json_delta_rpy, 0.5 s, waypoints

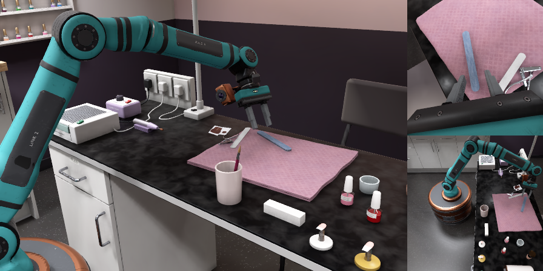R 858 301 52, 21 -51 -84, -92 -38 0, 43. Camera 635 -939 529, 2 93 -38, 100 -4 -5

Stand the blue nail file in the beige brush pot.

{"arm": {"position": {"x": 11.9, "y": -15.3, "z": -11.7}}}
